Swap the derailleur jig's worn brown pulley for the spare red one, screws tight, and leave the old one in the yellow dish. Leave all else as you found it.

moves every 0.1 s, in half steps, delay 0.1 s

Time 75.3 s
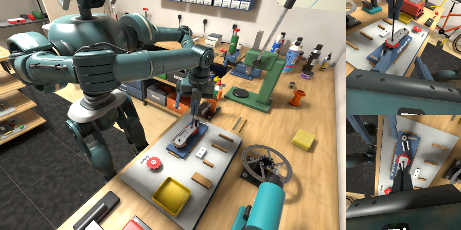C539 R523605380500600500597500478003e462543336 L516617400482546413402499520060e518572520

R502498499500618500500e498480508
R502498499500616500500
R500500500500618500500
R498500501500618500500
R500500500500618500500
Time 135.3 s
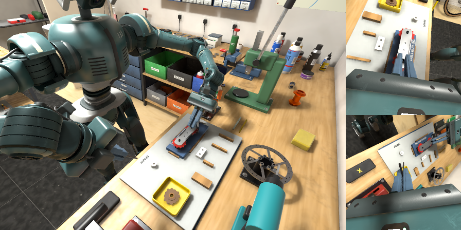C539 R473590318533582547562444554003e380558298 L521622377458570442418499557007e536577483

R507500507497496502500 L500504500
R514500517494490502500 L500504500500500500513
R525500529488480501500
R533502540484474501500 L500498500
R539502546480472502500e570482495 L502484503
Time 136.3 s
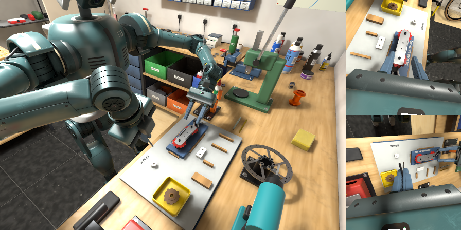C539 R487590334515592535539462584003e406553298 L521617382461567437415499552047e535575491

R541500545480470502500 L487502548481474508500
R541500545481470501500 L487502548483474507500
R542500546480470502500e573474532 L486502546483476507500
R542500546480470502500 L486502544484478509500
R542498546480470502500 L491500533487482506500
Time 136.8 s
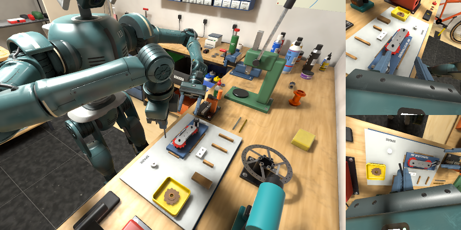C539 R498590347505598520513480597003e428547304 L517616395475553419404500529061e524573513

R541500545481470501500 L495500521492488503500
R540500543482470503500 L497500509
R537504540484474501500
R527522528488482501500
R514540513493490500500
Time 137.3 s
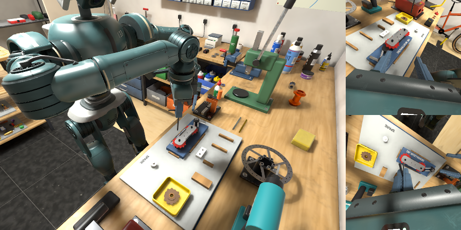C539 R509590359500600503485497599003e446543317 L516616400482547414402498520061e519571520

R505546504
R500538500
R500522500
hold
hold
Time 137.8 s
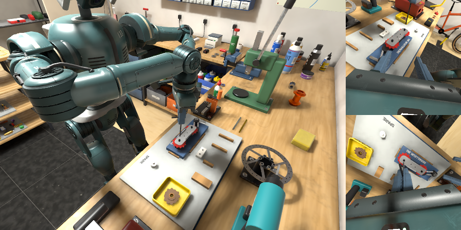C539 R511600361500600500481500598003e449547318 L516616400481547414402498520061e519571519

hold
R498510501
R497518502
R497520502
R500516500
R500512500
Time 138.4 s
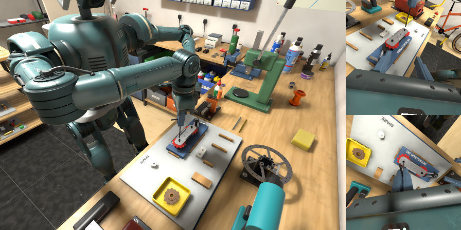C539 R510603361500600500481500598003e449548318 L516616400481547414402498520061e519571519

R500508500
R500506500
R500506500
R500504500
hold
hold
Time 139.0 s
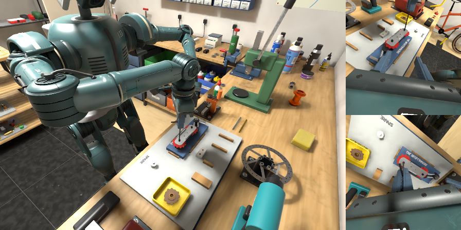C539 R510605361500600500481500598003e449550318 L516616400481547414402498520061e519571519

R500504500500548500500e497492499
R500504500500598500500
R501504502500616500500
R501504502502620499500
R501504502502620499500
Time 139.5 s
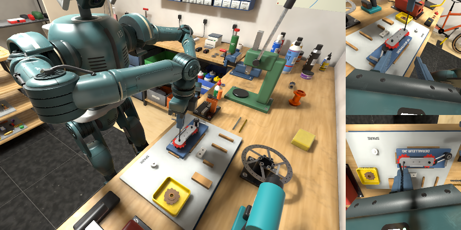C539 R510605361500600499547501588003e449548318 L516616400481547414402498520061e519571519

R501504502502618499500e499486503
R501504502500618500500
R501504502500618500500
R500504500502620499500
R500504500501620497500
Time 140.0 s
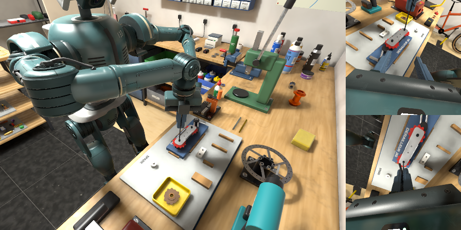C539 R510605361499600499600501497003e449545319 L516616400481547414402498520061e519571519

R501504502502620499500
R501504502502618499500e502484506
R501504502500618500500
R501504502500620500500
R500504500502620499500
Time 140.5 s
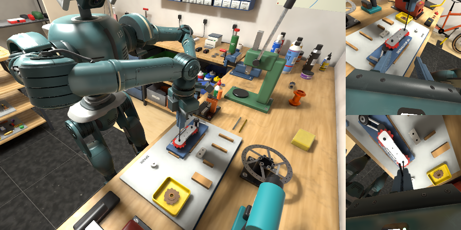C539 R510605361500600499541499409003e449541320 L516616400481547414402498520061e519571519

R500504500502618499500
R500504500502618499500e499482506
R501504502500620500500
R501504502500618500500
R501504502500618500500
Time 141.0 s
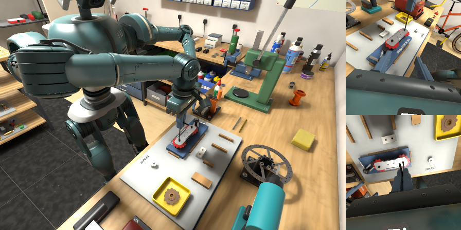C539 R510605361500600499437499423003e448537321 L516616400481547414402498520061e519571519

R501504502502620499500
R500504500502620499500e498474511
R500504500501620497500
R501502502499612498500
R501496502500570500500
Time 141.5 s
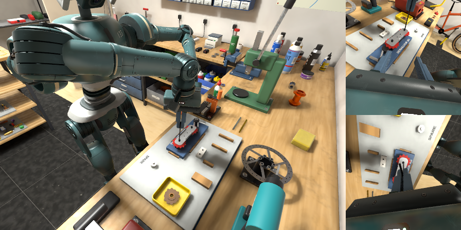C539 R510605361500600500402500522003e448531324 L516616400481547414402498520061e519571519

R501490502500518500500
R500490500500456500500
R499496498500406500500
R499500498501386502500
R500500500500382500500
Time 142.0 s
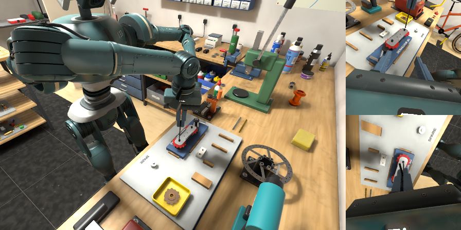C539 R510604361500600500400500496003e448530323 L516616400481547414402498520061e519571519

R500500500500382500500
R500500500498382501500
R502500499498382501500
R501500502500384500500
R501500502500384500500e499512496
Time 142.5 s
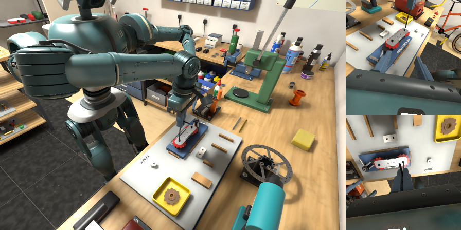C539 R510604361500600500460500409003e448537321 L516616400481547414402498520061e519571519

R500502500500382500500
R500500500500380500500
R500500500500382500500
R500500500500382500500
R498500501498382501500
